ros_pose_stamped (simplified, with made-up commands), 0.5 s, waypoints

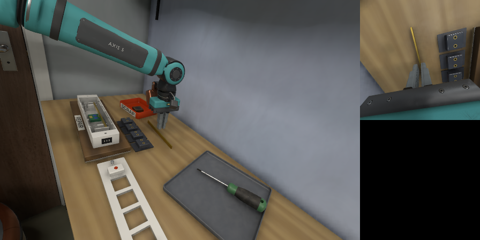R 803 104 52, 0 0 -100, -98 -21 0, 8. Camera 584 -435 389, 43 78 -45, 90 -39 19
pose: {position: {x: 0.8031, y: 0.1043, z: 0.0522}, orientation: {x: -0.776, y: 0.630, z: -0.001, w: 0.000}}
gripper: {position: 0.0078}

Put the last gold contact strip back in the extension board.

pose: {position: {x: 0.8038, y: 0.1052, z: 0.0168}, orientation: {x: -0.776, y: 0.631, z: -0.001, w: 0.000}}
gripper: {position: 0.0089}
